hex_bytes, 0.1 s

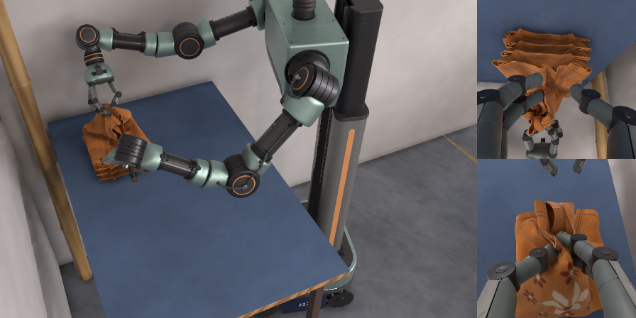R -406 1023 1323, 28 75 -60, -91 0 -42, 0, tips 0 -5 143, 12 7 149, -12 16 144. L -352 1065 1150, -32 69 65, -90 0 -44, 29, tips 0 24 145, 12 -23 147, -12 -23 147. Base. Camera 1201, 0 68 73, 100 0 0

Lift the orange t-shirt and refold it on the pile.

8038008047F87DA7FBFFF8008008008008008008008008007A77D37E2800800800C35800800800800800800800800800800800800
